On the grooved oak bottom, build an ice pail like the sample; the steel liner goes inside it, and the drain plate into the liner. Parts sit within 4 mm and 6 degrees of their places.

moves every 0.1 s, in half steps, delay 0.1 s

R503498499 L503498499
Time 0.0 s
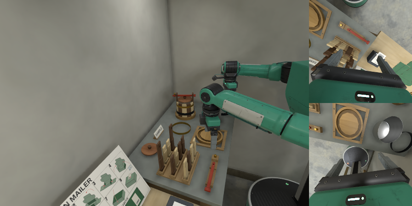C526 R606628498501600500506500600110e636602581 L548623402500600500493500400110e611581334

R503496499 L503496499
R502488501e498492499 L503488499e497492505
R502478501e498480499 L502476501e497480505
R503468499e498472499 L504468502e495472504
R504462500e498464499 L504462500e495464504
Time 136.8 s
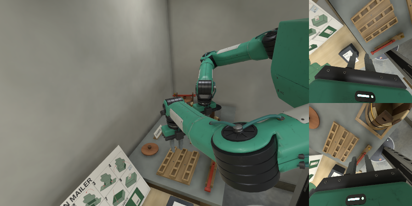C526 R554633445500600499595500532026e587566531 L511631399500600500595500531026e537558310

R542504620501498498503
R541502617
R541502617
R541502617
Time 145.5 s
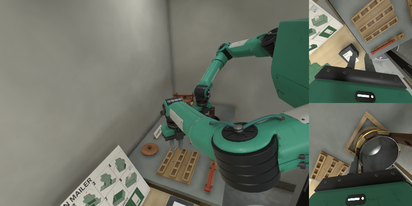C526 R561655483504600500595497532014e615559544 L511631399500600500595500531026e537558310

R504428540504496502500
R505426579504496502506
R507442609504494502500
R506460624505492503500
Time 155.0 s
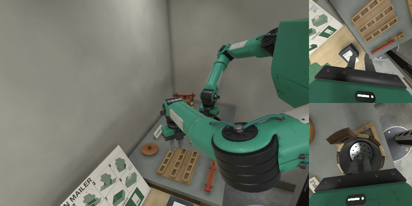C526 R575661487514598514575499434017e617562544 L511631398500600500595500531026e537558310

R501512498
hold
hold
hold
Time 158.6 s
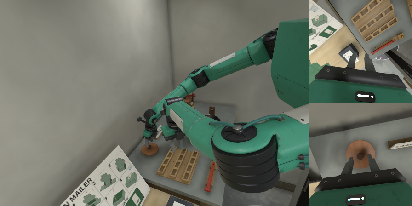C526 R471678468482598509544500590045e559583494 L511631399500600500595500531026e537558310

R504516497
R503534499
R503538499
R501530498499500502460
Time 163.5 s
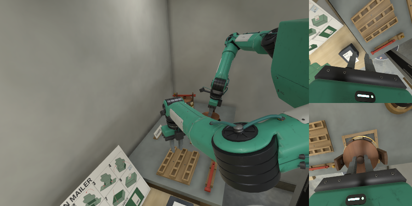C526 R574648487482598508544501590023e630546549 L511631399500600500595500531026e537558310

R503516499
R503510499
R502504496
hold
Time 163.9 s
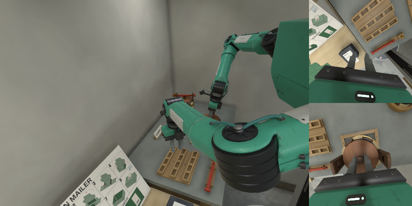C526 R574651487482598508544501590023e628548548 L511631398500600500595500531026e537558310

hold
R501498498
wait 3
R504498497500500500517
hold
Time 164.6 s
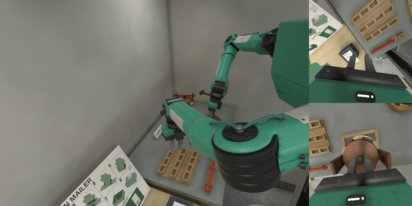C526 R574651487482598508544501590025e628548548 L511631398500600500595500531026e537558310

hold
hold
R501496498 L502496496
R501474498 L497478489
R503446495 L489454478
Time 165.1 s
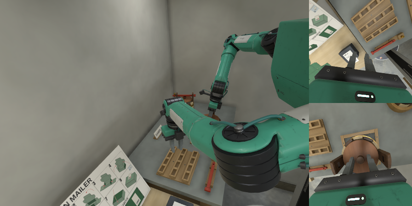C526 R574650487483598508544501590040e628548548 L511631398500600500595500531026e537558310

R498422474500510500500 L466460444
R487412446498522499500 L440486407501500498500
R474438410497538496500 L423502387
R464480381496552494503 L421506386
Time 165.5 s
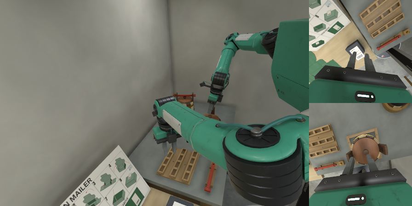C526 R572634480484598509554501584040e628546549 L501625384500600500595500531026e538554301

R459514369495556493500e344608441 L435506408
R461534370494556495500 L456504437
R468548378495554497500 L481500468
R473558381492552498500
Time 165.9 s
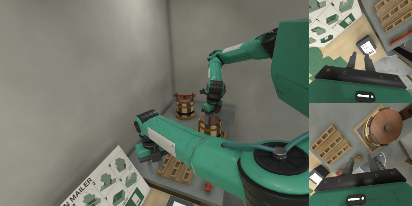C526 R563639452493599510584500554043e598568537 L487627366501600501595499531026e540553291

R472562383492552498500
R469562381494552499500
R464562381494550499500
R464564381493550501503
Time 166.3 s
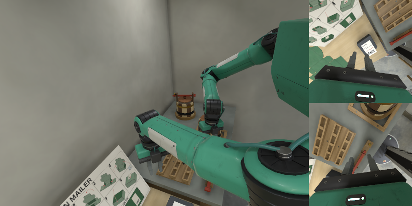C526 R556652426499600508598500517043e581589514 L488626366500600500595500531026e541553290

R467564384493552501500
R467564384493552501500
R467564384492550503500
R465562388494548504500
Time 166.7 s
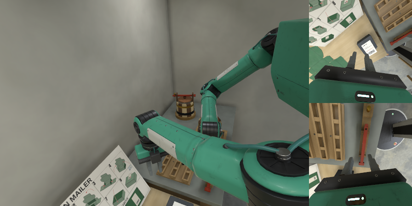C526 R547669396502600502596499473046e574608483 L488626366500600500595500531026e541553290

R476554420494536504500 L503498499
R486548457496520503500
R494530486498508504500
R498512499
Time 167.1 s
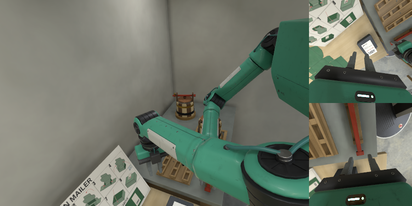C526 R543679384502600500590499456046e575613471 L487626365500600501595500531026e541553290

R501502503
hold
hold
hold
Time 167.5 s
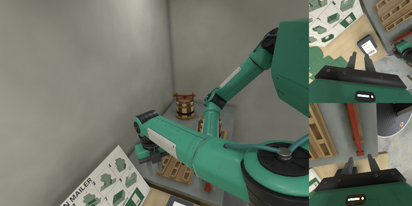C526 R543679384501600499590499456046e575614471 L488626366500600500595500531026e541553290

hold
hold
R502498505 L503498504
hold
hold
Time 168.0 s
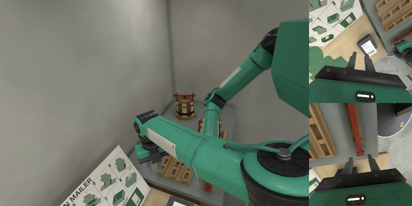C526 R543679384501600499590499456046e575614471 L488626366500600500595500531026e541553290

hold
R504518502
R504534505
R506538505
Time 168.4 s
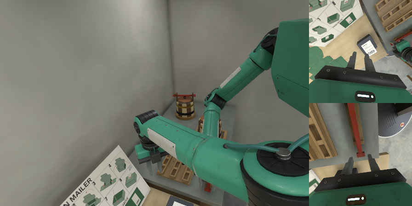C526 R543682385501600499590499456046e576614471 L487626366500600500595500531026e541553290

R504532505500500500460
R504520502500500500460
R502504501500500500460
R502498501500500500490
